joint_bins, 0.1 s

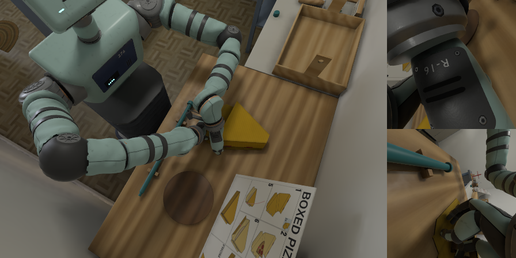R joints 128 40 -126 103 -147 -11 -138, 515 35 836, 38 19 -90, -33 94 6, 22, tips 13 22 104, 18 57 105, 4 57 105. L joints 86 38 -61 99 80 -90 53, 570 10 843, 10 23 -97, -69 72 10, 0, tips 14 -33 91, 16 -43 92, 5 -39 52. Torso joints 143. Base. Camera 661 -183 1548, -27 25 -93, 80 59 -8

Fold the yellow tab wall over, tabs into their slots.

128 128 128 128 128 128 128 87 127 128 129 128 128 128 128 128 128 128 128 128 129 128 128 129 0 128 128 128 128 128 128 128 128 128 128 128 128 128
